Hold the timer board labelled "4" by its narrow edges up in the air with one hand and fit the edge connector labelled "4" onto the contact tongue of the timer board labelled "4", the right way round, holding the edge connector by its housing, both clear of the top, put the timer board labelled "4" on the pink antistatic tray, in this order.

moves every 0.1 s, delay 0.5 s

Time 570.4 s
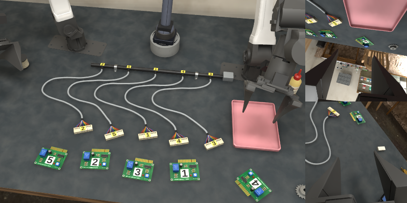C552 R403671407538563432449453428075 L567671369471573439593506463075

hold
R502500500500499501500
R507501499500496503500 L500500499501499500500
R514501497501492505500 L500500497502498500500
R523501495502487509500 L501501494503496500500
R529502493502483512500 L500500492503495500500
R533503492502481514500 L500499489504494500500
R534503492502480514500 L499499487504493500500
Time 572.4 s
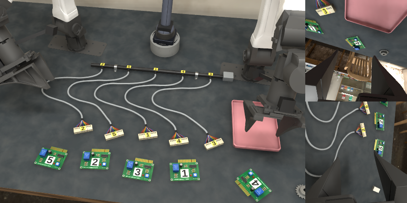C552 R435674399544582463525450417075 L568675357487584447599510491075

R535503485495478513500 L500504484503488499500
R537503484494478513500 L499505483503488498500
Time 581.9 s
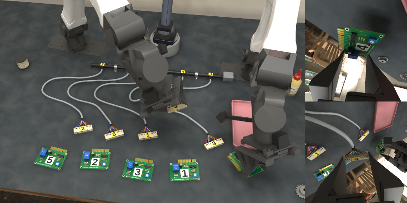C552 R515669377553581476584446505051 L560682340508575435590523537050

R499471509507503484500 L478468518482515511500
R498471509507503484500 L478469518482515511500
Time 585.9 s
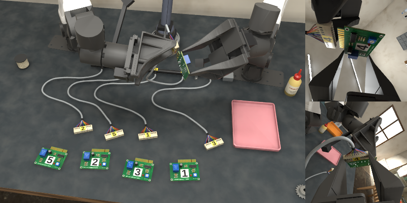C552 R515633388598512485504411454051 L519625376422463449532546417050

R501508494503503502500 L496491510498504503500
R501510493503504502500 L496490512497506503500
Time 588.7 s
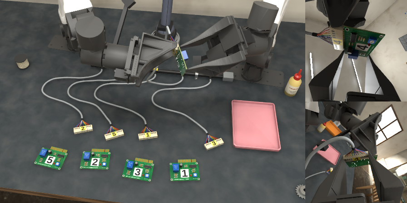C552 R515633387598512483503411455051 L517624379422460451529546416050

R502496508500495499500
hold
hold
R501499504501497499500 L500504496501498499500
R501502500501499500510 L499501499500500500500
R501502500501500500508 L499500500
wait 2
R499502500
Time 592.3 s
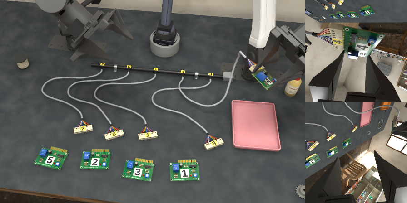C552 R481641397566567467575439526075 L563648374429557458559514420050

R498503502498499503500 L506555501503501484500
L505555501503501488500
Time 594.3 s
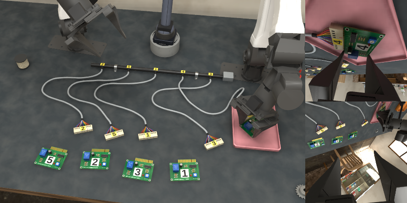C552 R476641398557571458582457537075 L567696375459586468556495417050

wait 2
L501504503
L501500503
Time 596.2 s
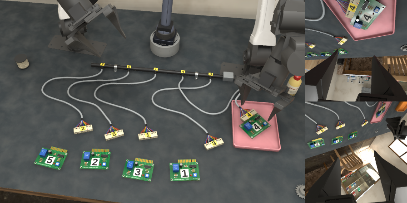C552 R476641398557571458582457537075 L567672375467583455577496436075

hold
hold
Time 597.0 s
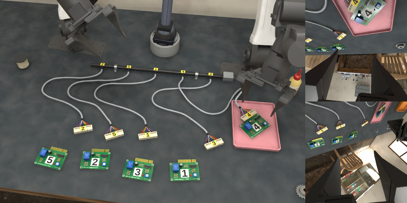C552 R476641398557571458582457537075 L567670375468582453580497440075

hold
hold
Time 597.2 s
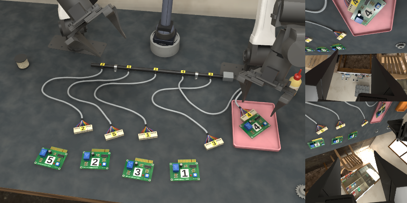C552 R476641398557571458582457537075 L567670375468582453580497440075

hold
hold
hold
L500495500
done
